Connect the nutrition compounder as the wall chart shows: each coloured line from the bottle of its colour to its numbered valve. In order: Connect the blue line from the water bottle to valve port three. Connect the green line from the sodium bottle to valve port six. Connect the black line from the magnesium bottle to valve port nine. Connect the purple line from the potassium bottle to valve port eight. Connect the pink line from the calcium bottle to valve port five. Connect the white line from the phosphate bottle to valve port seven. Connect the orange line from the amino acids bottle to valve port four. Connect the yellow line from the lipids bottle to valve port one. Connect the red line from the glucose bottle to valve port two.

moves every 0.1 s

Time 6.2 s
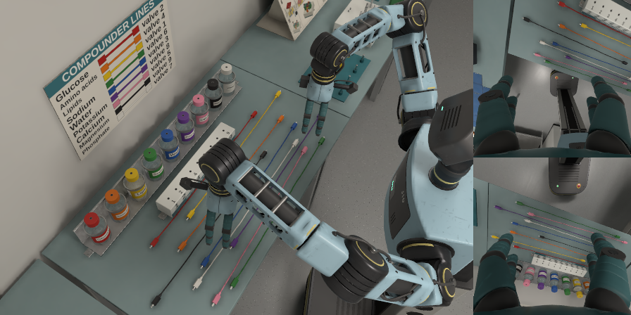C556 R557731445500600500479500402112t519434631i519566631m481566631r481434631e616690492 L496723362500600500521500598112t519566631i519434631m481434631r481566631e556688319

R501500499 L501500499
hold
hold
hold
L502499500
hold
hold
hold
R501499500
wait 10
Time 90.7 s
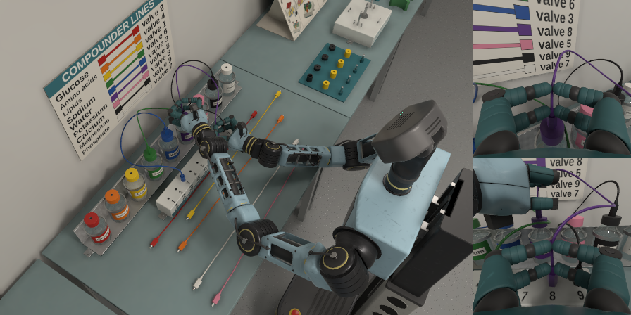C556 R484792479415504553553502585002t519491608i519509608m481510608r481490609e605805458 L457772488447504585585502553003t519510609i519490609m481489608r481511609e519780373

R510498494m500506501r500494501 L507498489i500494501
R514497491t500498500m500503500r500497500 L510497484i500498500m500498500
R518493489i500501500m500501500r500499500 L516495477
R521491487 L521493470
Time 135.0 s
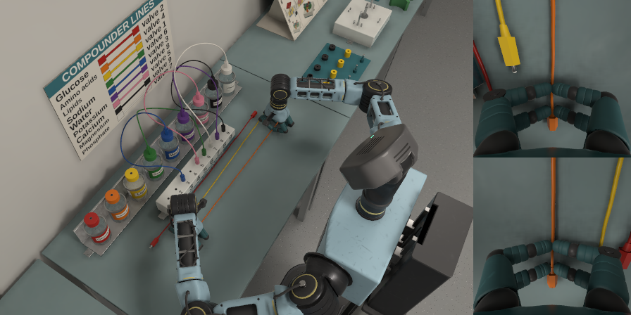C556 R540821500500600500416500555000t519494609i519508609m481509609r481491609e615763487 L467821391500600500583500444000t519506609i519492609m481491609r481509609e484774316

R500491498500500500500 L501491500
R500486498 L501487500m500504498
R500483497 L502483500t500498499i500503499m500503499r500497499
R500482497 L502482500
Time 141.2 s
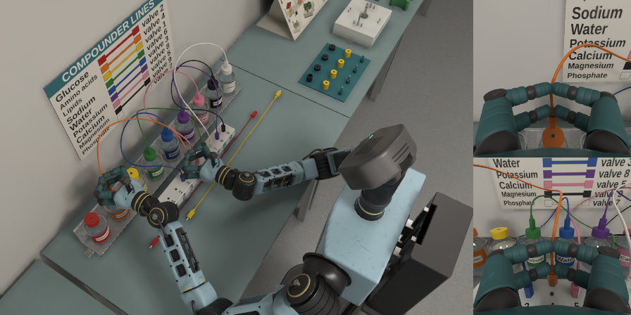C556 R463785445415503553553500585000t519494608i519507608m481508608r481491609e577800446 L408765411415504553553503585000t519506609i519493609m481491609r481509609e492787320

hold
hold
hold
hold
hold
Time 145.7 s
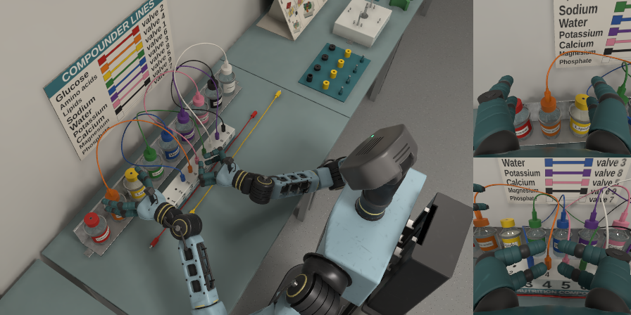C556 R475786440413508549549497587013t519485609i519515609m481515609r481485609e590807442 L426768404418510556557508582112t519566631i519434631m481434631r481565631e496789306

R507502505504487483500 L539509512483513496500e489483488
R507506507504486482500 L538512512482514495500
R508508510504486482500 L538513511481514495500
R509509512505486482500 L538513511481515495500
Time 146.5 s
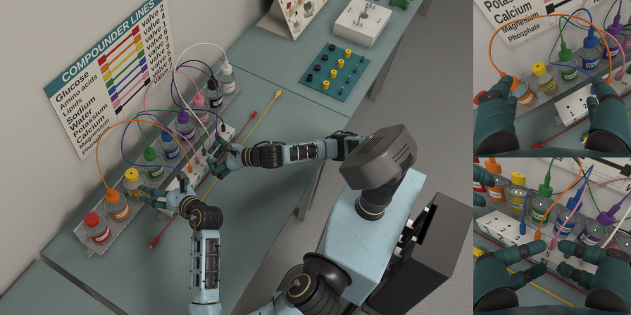C556 R481792447412543522511473596013t519485609i519515609m481515609r481485609e595796464 L451778412441545567581530551112t519566631i519434631m481434631r481566631e490780304

R521511523504486481500 L525514511482514495500
R524511525504486481500 L523513511482514495500
R527511527504486481500 L522513509482514495500
R529510530504486481500 L522512507482514495500
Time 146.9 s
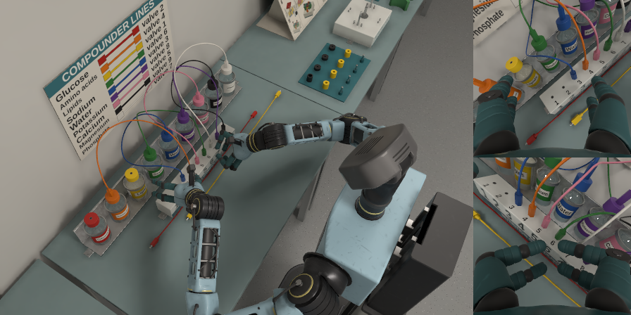C556 R488796454420559512491468594013t519485609i519515609m481515609r481485609e601787475 L459782416453560565588534533112t519566631i519434631m481434631r481566631e487777310

R531510532504486481500 L522512505482514495500
R532509534504486481500 L522511503481514495500
R534508538504486481500 L522510500481514495500
R534507541504486481500 L521509499482514495500
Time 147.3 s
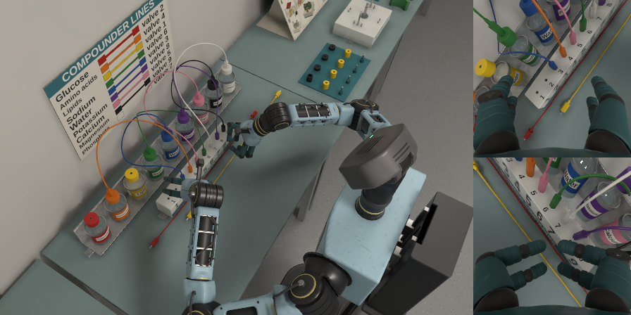C556 R499800465434575503468468589013t519485609i519515609m481515609r481485609e608777482 L467787418467576556594534510112t519566631i519434631m481434631r481566631e484774317

R534507545504486481500 L521508497482514495500
R533507548504486480500 L520507497482514495500
R533506552505486480500 L519506495482514495500
R532505555505486481500 L517506494482513495500
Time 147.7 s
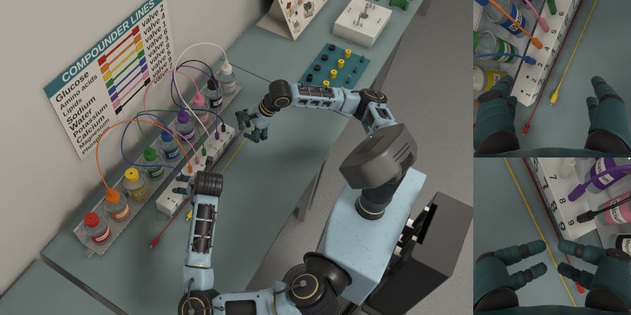C556 R511803481452588497446473580013t519485609i519515609m481515609r481485609e612770485 L474791417480588543595528487112t519566631i519434631m481434631r481566631e483771323

R532504558505487481500 L516505494482513495500
R533504559505487481500 L514504493482513495500
R534504558505487481500 L512504492482513496500e498487520
R534504557505487482500 L511504492483512496500e497483518
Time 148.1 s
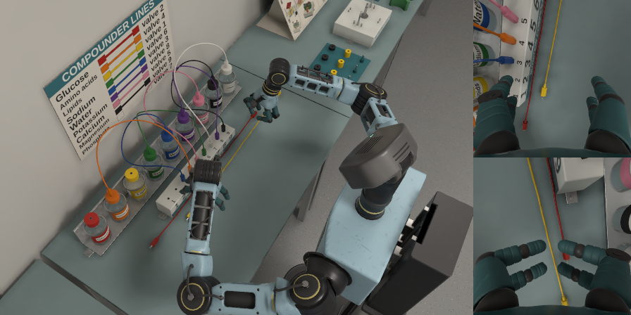C556 R524805504475597496427484566013t519485609i519515609m481515609r481485609e610766487 L480793414492597522592516464112t519566631i519434631m481434631r481566631e482768331

R533504555505488483500 L509503492484512496500e496480515
R532505551505490484500 L507504492486511496500e496480513
R527506545504492486500 L505506494488509497500e497482511
R522508538504493489500 L504508496491507498500e499488510
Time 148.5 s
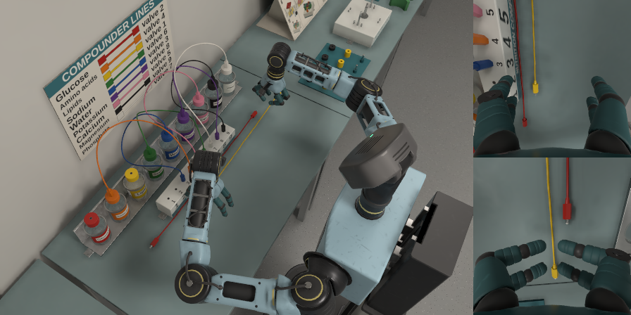C556 R535807523494600498417496555013t519485609i519515609m481515609r481485609e605763488 L483795412498600505587504450112t519566631i519434631m481434631r481566631e481761335

R514512528503496493500 L502511499494504498500e499489507
R508514519 L500513501e499492503
R504511509 L500510501e499494501
R502505504
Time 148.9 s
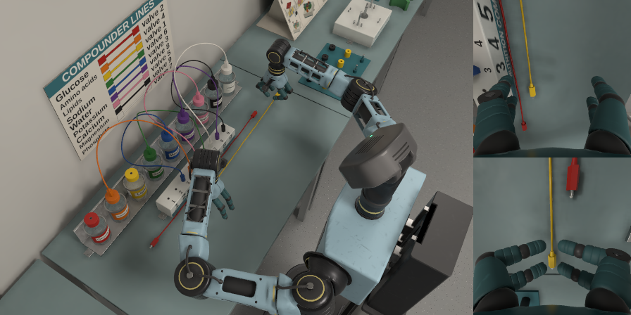C556 R539811531500600499414500552013t519485609i519515609m481515609r481485609e602763487 L483799412500600499585500447112t519566631i519434631m481434631r481566631e480758337

R501501500
hold
hold
hold
hold
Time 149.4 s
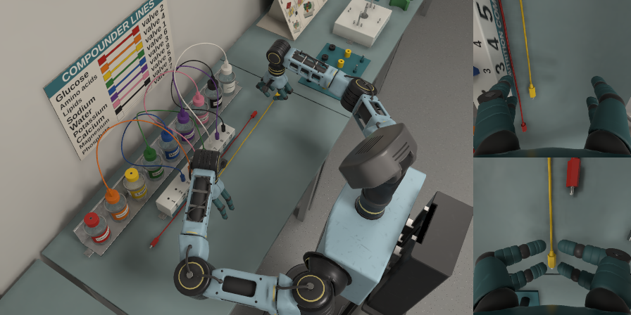C556 R539811531500600500415500552013t519485609i519515609m481515609r481485609e602763487 L483799412500600500585500447112t519566631i519434631m481434631r481566631e480758337

R500499498 L500500498
R499499497 L499501497
hold
L500500498
hold
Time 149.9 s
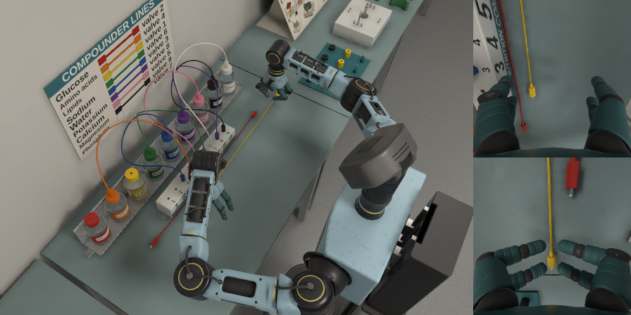C556 R538811531500600500415500552013t519485609i519515609m481515609r481485609e602763487 L483800412500600500585500447112t519566631i519434631m481434631r481566631e480758336

hold
L501513498
L501526497501500501500
L501535497
L501534497
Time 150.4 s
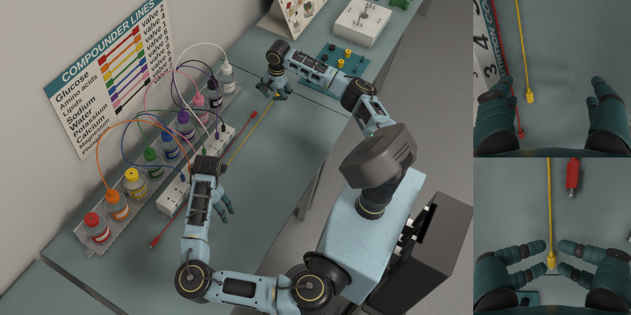C556 R538812531500600500415500552013t519485609i519515609m481515609r481485609e602763487 L483805411500600500585500447112t519566631i519434631m481434631r481566631e481761335

L501528498
L501521498
L502512498500500500500
L504505497
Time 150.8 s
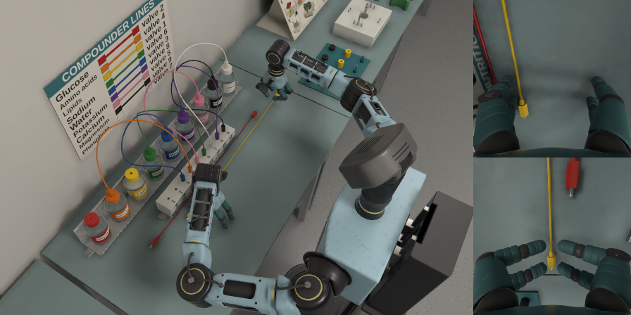C556 R538811531500600500415500552013t519485609i519515609m481515609r481485609e602763487 L483815411499600500585500447112t519566631i519434631m481434631r481566631e482765334

L508501494
L512500491
L515500490
L515500489
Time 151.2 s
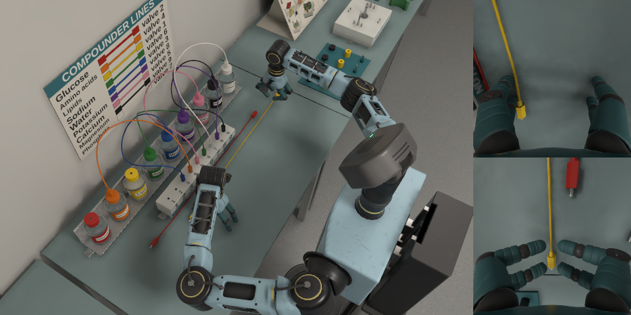C556 R538811531500600500415500552013t519485609i519515609m481515609r481485609e602763487 L487816409499600500585501447112t519566631i519434631m481434631r481566631e481765332

L515500489
L515500490
L510500492
Lr500501500
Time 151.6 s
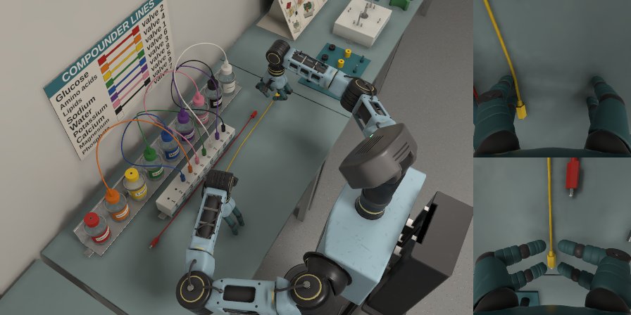C556 R538811531500600500415500552013t519485609i519515609m481515609r481485609e602763487 L492816406499600500585501447112t519566631i519434631m481434631r481566631e481766330

hold
L501500499
hold
L501499499t500494500i500506500m500506500r500494500
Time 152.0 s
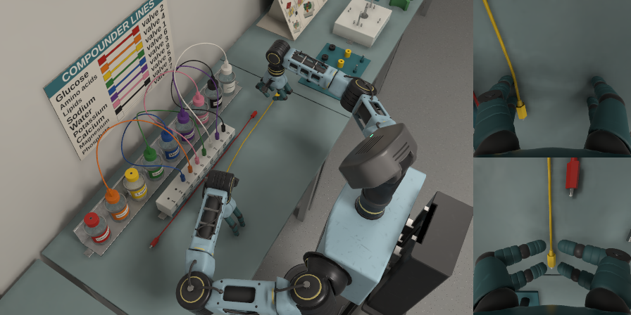C556 R538811531500600500415500552013t519485609i519515609m481515609r481485609e602763487 L492816406500600500585500447112t519566631i519434631m481434631r481566631e481766330

L500497499t500488500i500513500m500512500r500488500
L499493499t500488500m500512500r500488500
L498490500500499500500t500488500i500512500m500512500r500488500
L497488501500498500500t500488500i500512500m500511500r500488500
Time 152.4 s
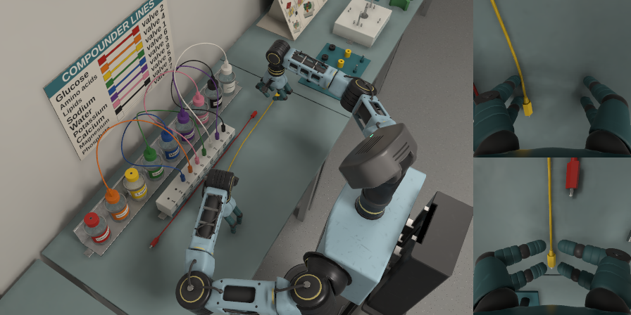C556 R538812531500600500415500552013t519485609i519515609m481515609r481485609e602763487 L492814406500600500585500447093t519554631i519445631m481445631r481555631e481766330

L494488503500497500500t500488494i500512495m500512497r500488497
L491488504500497500500t500488488i500512490m500512491r500488491
L487490506500497500500t500484482i500517483m500514485r500485485
L484492507501496500500t500487485i500515484m500515483r500485483
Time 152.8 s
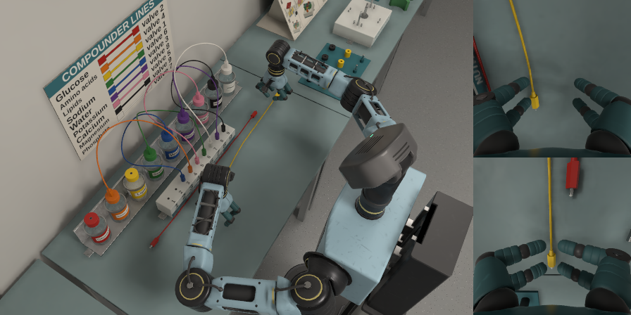C556 R538811531500600500415500552013t519485609i519515609m481515609r481485609e602763487 L489810407500600500587500450057t519536620i519462623m481461624r481539624e481764332

L483496508501496500500t500490490i500512488m500513487r500488487
L484499507501496500500t500491495i500508492m500510491r500491491e500495508
L486502506500497501500t500491497i500508495m500509494r500492494e500495507
L489503505500497501500t500490499i500508498m500508497r500492497
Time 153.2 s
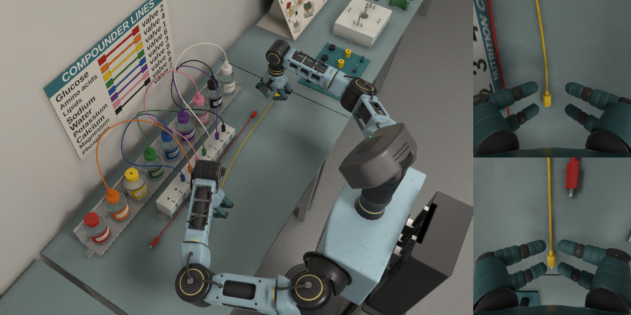C556 R538811531500600500415500552013t519485609i519515609m481515609r481485609e602763487 L484809410500600500589500454033t519524610i519475611m481474611r481526611e481762334

L492505503500497501500t500494499i500509498m500509498r500491498
L495506502t500495500i500506500m500506500r500495500
L497505500t500498500i500505500m500505500r500495500
L499502499501499500500t500498499i500502499m500502499r500498499
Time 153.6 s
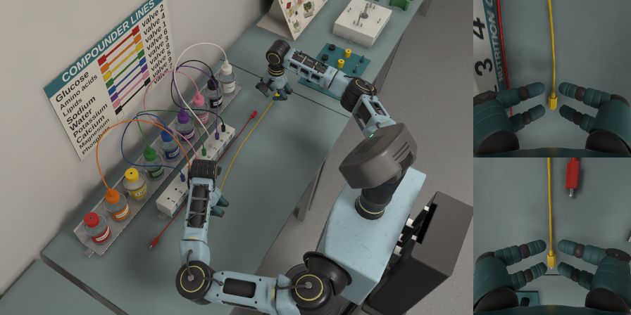C556 R538811531500600500415500552013t519485609i519515609m481515609r481485609e602763487 L481811412500600500590500457015t519515609i519484609m481483609r481518609e481763335

Lt500496497i500506496m500506496r500494496
Lt500499500i500501500m500502500r500498500
Lt500501501
R501501498 L500501499500501500500m500499502
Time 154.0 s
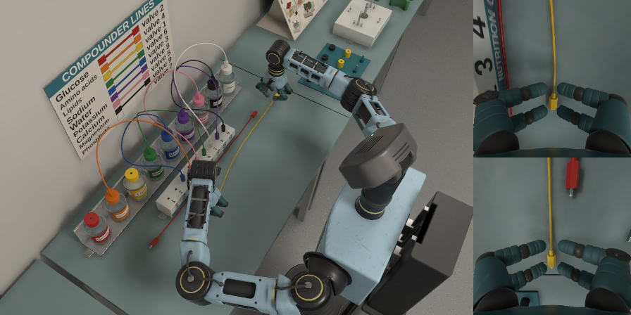C556 R538811531500600500415500552013t519485609i519515609m481515609r481485609e602763487 L480811412500600500591500458011t519514609i519486609m481486609r481515609e481763335

R501509497500499500500 L502509499500502500500
R501518496 L504518499500504500500
R501522496 L504523499
R500521497500499500500 L503522499
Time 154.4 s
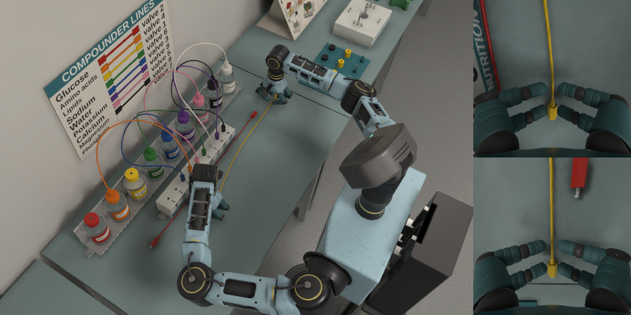C556 R539818530500600500414500551013t519485609i519515609m481515609r481485609e602764487 L481818412500600500589500454013t519515609i519486609m481486609r481515609e482765335

R500516498 L501516499
R501511498 L501511499
L501506498
hold
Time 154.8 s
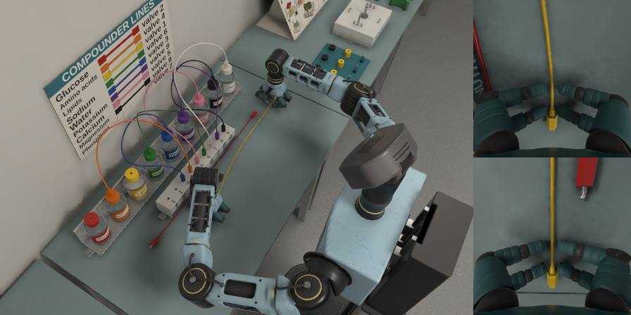C556 R539821530500600500414500550013t519486609i519515609m481515609r481485609e602766486 L482821412500600500589500454012t519514609i519486609m481486609r481514609e482767335

hold
L500502499
hold
Rt500504501i500496501m500495501r500505501 Lt500496501i500504501m500504501r500496501
hold
Rt500505500i500495500 Lt500495500i500505500m500505500r500495500
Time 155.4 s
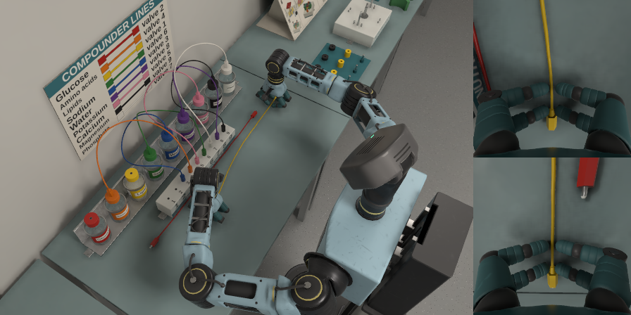C556 R539821530500600500414500550006t519489609i519511609m481511609r481489609e602766486 L482821412500600500589501454005t519511609i519489609m481489609r481511609e482767335

Rt500505500i500495500m500495500r500505500 Lt500495500i500505500m500505500r500495500
Rt500505500i500495500m500500501r500500501 Lt500495500i500505500m500501500r500500501
Rt500505500i500495500m500501500r500499500 Lt500495500i500505500m500499500r500501500
Rt500505500i500495500r500499500 Lt500495500i500505500m500499500r500501500
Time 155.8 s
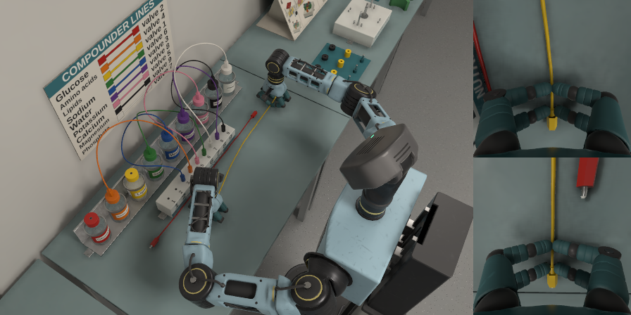C556 R539821530500600500414500550000t519493609i519508609m481510609r481490609e602766486 L482821412500600500589501454000t519507609i519492609m481490609r481510609e482767335

Rt500503500i500497500 Lt500499499i500501499m500501499r500499499
Rt500502498i500497498m500496498r500504498 Lt500498498i500504497m500505498r500495498
Rt500503497i500495496m500494497r500506497 Li500505496m500506497r500494497
Lt500497498i500505497
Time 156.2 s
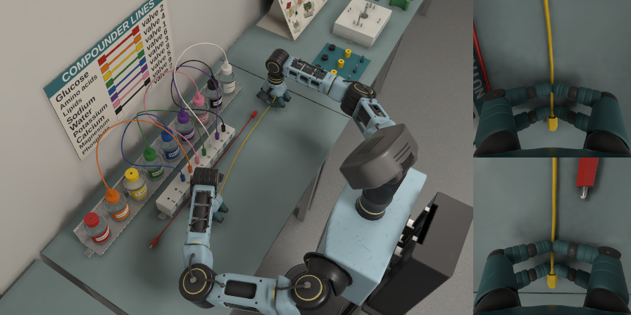C556 R539821530500600500414500550000t519494609i519508609m481509609r481491609e602766486 L482821412500600500589500454000t519506609i519492609m481491608r481509608e482767335

R500499499 L500499499r500496498
R500495499 L500496499
R500491498 L500491500
R500486498m500496498r500504498 L501487500t500498499i500503499m500503499r500497499
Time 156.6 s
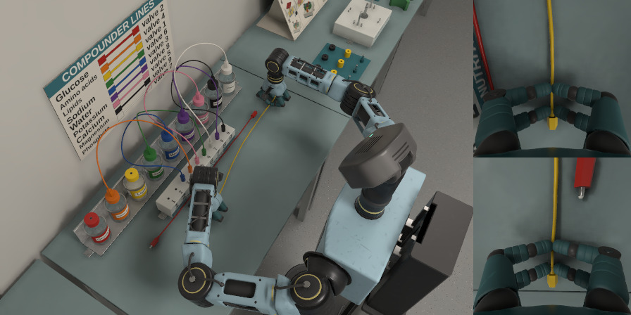C556 R538820530500600500414500550000t519494609i519508609m481509609r481491609e602766486 L481819412500600500589500454000t519506609i519492609m481491609r481509609e482767335

R500482497t500502499i500497499m500497499r500502499 L502483499
R499481497 L502482500
R500486497i500497498 L501487500i500503498m500503498r500497498
R500493498r500503498
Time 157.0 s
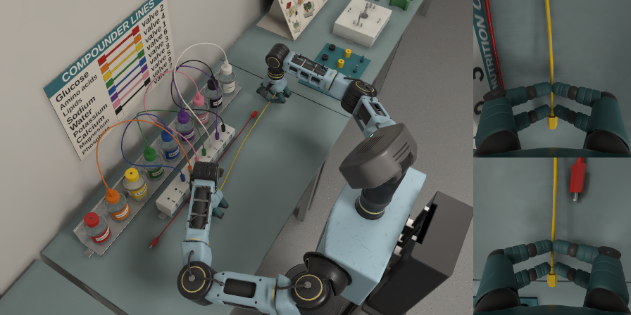C556 R538814529500600500414500551000t519494610i519508610m481509609r481490609e602764487 L482815413500600500589500454000t519507609i519492609m481491609r481510609e482765336

hold
hold
hold
R504493495t500503498i500495497m500496497r500504497 L503493496t500497498i500504497m500504497r500496497
R507486491500501501500r500505497 L505486493501500500500i500505497m500505497r500495497
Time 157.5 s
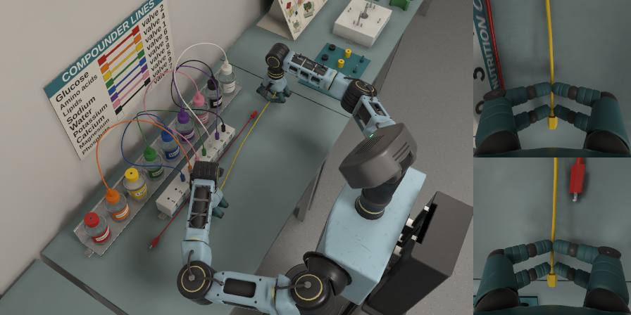C556 R538814529500600500414500551000t519494610i519508610m481509609r481491609e603764487 L482814413500600500589500454000t519507609i519492609m481491609r481509609e482764336

R508477485498503505500m500495497 L505477489505498500500
R506472479497506509500t500504497i500494496e527491503 L503472486509495500500
R500468472495509513500m500494496r500506496 L498469483514493500500i500505496e494494466
R494469466493512516500t500505496i500492495m500493495r500507495 L493469481516491501500t500496497i500506496m500506496r500494496e495493458
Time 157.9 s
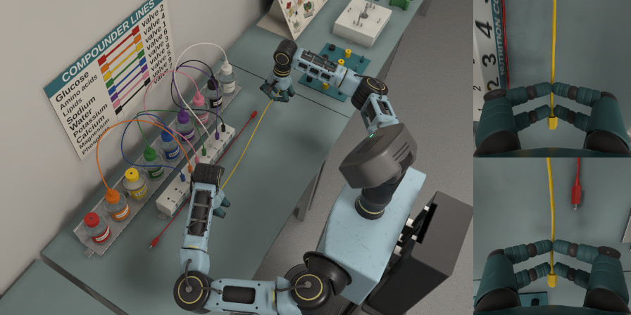C556 R540806524493600499416495554000t519494610i519508609m481509609r481491609e612761488 L483806410499600507590504457000t519507609i519492609m481491609r481509609e480763328

R488470463492513518500i500492494m500492495r500508495 L488470480518490501500t500495496i500507495m500507495r500493495
R483472462492513519500t500506495i500491493m500491494r500509494 L486472481518490501500i500508494m500508494r500492494
R479473461492513519500i500490492m500491493r500509493 L485474483519491500500t500494496i500509494m500509494
R475474460492513519500 L484475485519491500500t500494495i500510493m500509493r500491493
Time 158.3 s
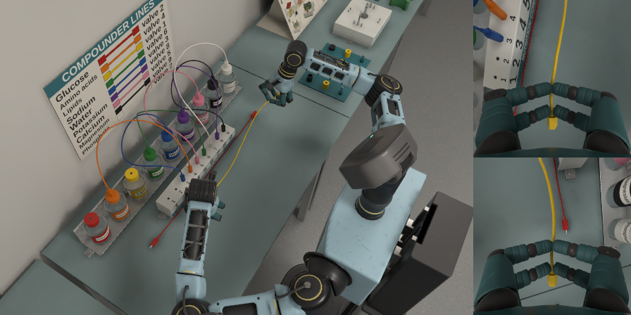C556 R534795510469595493430482569000t519494609i519507609m481508609r481491609e621758487 L478795403495595531595514472000t519506609i519493609m481491609r481509609e480761312

R472474459492513519500t500506495 L483475486519491501500
R469475458492513519500r500509493 L482474488519490501500
R467474457492512520500 L481474490519490501500t500496497i500507495m500506495r500494495
R465474457493512520500 L481474493519490501500t500496498i500506496m500505497r500495497
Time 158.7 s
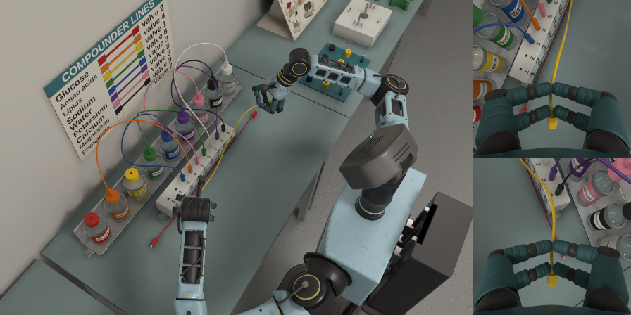C556 R523786496448585492446474580000t519494609i519507609m481508609r481491609e625757487 L472786400489585551597520487000t519506609i519493609m481492609r481509609e483760298

R464474456493513520500 L481474495519491501500t500497498i500504497m500504497r500496497
R463474456493513520500 L482473496519491501500i500505497m500505497
R461473455493513520500 L482473498519491501500r500495497
R460474454493513520500 L482472500519490501500t500496497i500506495m500506496r500494496
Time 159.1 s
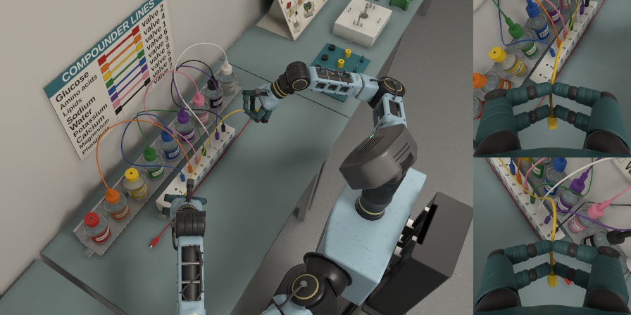C556 R512778483431573495463471588000t519494609i519507609m481508609r481491609e622761487 L466777399483573566598522501000t519506609i519493609m481491609r481509609e487758289

R459474453493513520500 L482472502520490501500t500497498i500505497m500505497r500495497
R459474453493512520500 L481472504520490501500t500496497i500506495m500506496r500494496
R459474452493512521500 L482472505520490501500i500507495m500507495r500493495
R459475451493513521500 L482472507519490501500t500495496i500508494m500508494
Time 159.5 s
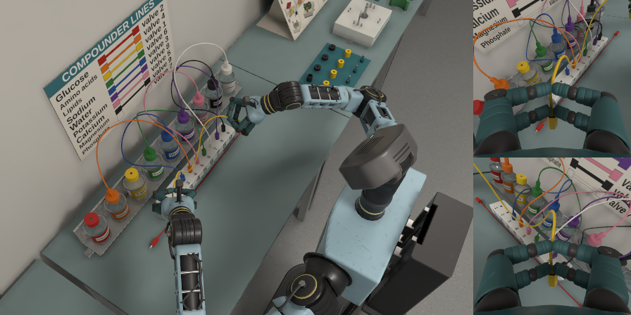C556 R495768466415553503486473595000t519494609i519507609m481508609r481491609e609770485 L458766400472554579596520520000t519506609i519493609m481491609r481509609e489758285

R459476450493513520500e442531478 L483473509519491502500m500509494r500492494e501501499
R458476449493513520500e439529472 L483473511519491502500t500494495i500509492m500509493r500491493
R458478449493513520500e438528464 L482474513520490502500
R458480448493514521500e440526456 L482475515520490501500t500494496i500509493
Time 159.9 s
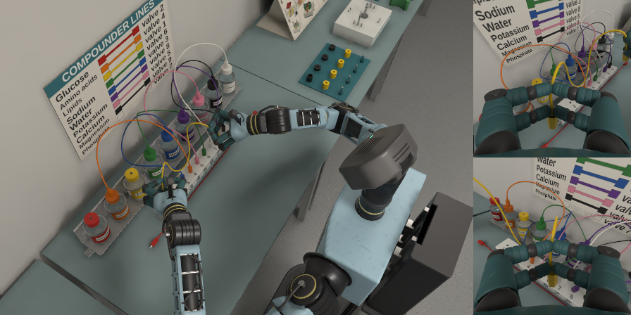C556 R482761451407536511504480598000t519494609i519507609m481508608r481491609e588780476 L452757404463538585593516533000t519506608i519493609m481492609r481509609e489759286

R459483447493514521500e443523449 L482477517520490501500
R459487447494513520500i500491493e448519444 L481478519520490502500
R461494449494513520500e456516443 L475482520519490502500
R463502453495512519500e465513445 L469488521518491502500
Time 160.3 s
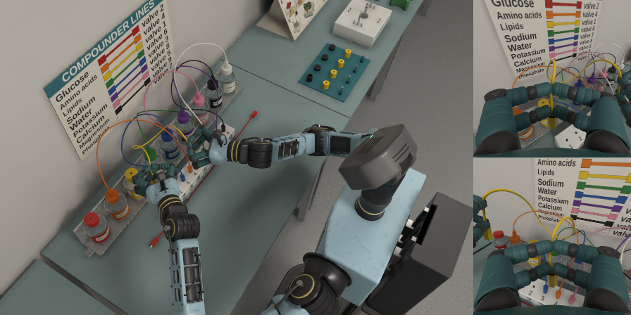C556 R465756432405514527526493596000t519494609i519507609m481508608r481491609e569787458 L443748411452514586588507548000t519506608i519493609m481492609r481509608e487766293

R466519458496508514500e476510453 L465504523513493501500
R469535464e485509463 L463519525
R474546475e493508473 L465529529
R478549485e500511476 L469532532
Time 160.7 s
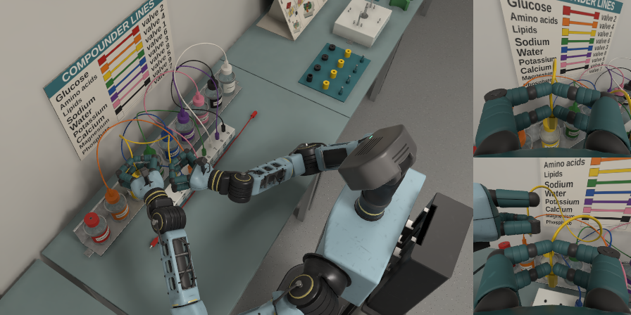C556 R454763420406504533533500594000t519494609i519507609m481508608r481491609e563790444 L432750418447504585585501553000t519506609i519493609m481492609r481509608e486773305

R482547493e504513477 L475531531
R486542497e506514477 L481528527
R490535500e507512480 L487523521
R493527501e505508486 L492518515
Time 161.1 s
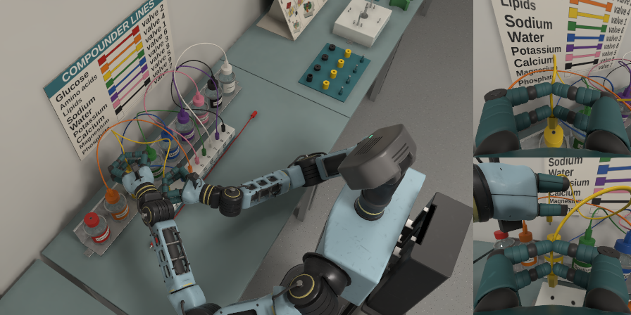C556 R447780418406503533533500594000t519494609i519507609m481508608r481491609e565795436 L422762429447504585585501553000t519506609i519493609m481492609r481509608e485776315

R497516501 L497511509
Rt500504497i500493495m500494496r500506495 Lt500495497i500508495m500508495r500492495
R501502500t500503498i500496497m500497498r500504497 L501501502t500497498i500505497m500505497r500495497
Li500504497m500504497r500496497
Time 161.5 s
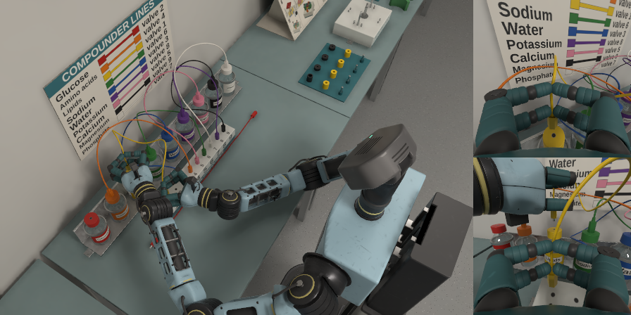C556 R446784418406503533533500594000t519494609i519507609m481508608r481491609e565796434 L420765431447504584584502553000t519506609i519493609m481492609r481509609e485777318

Lm500504497r500496497
Lt500497498
hold
R502499502 L502499501
L503499501
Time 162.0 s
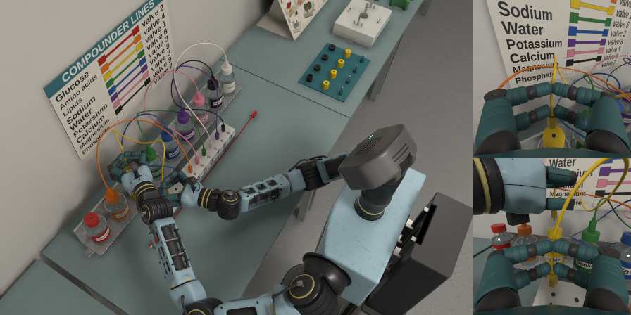C556 R446784418406503533533500594000t519494609i519507609m481509608r481491609e565796434 L420765431446504584584502554000t519506609i519493609m481491609r481509609e485777318

R503499502 L503499501
hold
R502499501
hold
hold
